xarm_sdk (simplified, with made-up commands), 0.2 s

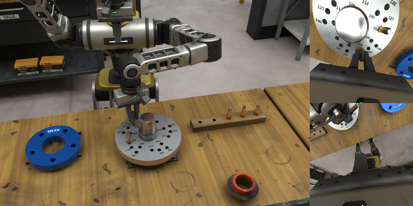R 277 13 332, 0 0 -100, 0 -100 0, 0. L 426 53 104, 0 0 -100, 34 -94 0, 14. Camera 1223 98 841, -76 3 -65, 5 100 -1
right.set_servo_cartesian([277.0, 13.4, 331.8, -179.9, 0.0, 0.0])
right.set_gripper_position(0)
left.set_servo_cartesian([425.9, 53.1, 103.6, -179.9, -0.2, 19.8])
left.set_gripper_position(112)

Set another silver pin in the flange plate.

right.set_servo_cartesian([277.4, 13.2, 331.5, -180.0, 0.0, 0.0])
left.set_servo_cartesian([425.9, 53.2, 87.6, -180.0, 0.0, 19.8])
left.set_gripper_position(4)
